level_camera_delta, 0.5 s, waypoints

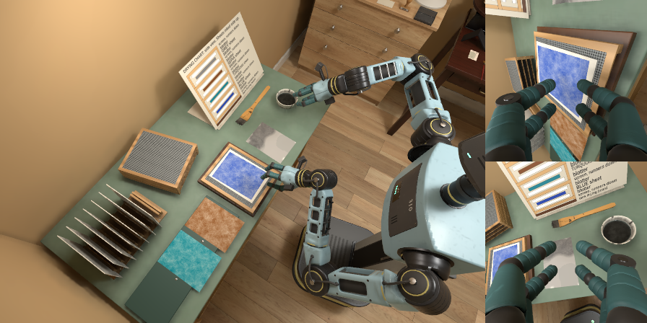R 247 802 681, -61 74 28, 66 28 70, 24, tips 18 -20 131, 19 20 131, -19 20 131, -19 -20 131. L 134 932 412, -67 67 32, 60 75 -30, 26, tips 19 21 131, 19 -21 131, -19 -21 131, -19 21 131. Base. Camera 1853, 3 89 45, 100 -4 0

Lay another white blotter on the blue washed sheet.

R501500501500500500501t500500500i500500500m500499500r500500500 L506471496500500499501t500500500i500500500m500500500r500500500 B500500500
